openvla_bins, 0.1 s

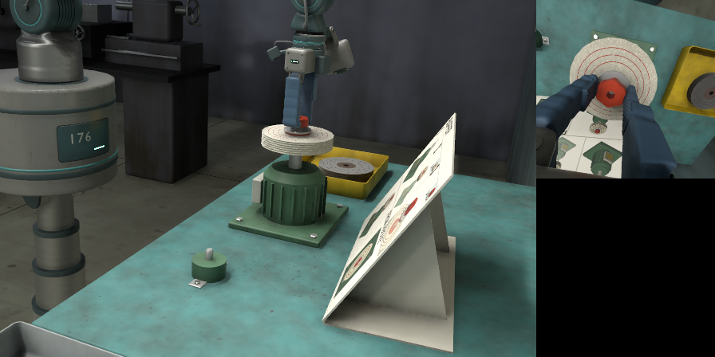R 73 -124 1178, -6 94 33, 48 -26 84, 43. Camera 489, 5 -94 -33

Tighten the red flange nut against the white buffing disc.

130 129 125 126 170 142 94
